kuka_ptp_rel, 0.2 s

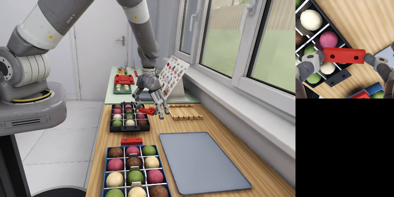R joints 42 42 60 119 -66 57 89, 525 49 98, 2 -1 -100, 55 -83 1, 77, tips 0 -52 176, 30 96 176, 0 48 178, -30 96 176. Torso joints 681. Base. Camera 182 -659 462, 40 84 -37, 91 -42 5

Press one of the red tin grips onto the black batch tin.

PTP_REL {A1 3.85, A2 -0.95, A3 2.41, A4 3.87, A5 -0.91, A6 -1.24, A7 -6.27}
GRIP(61.8)
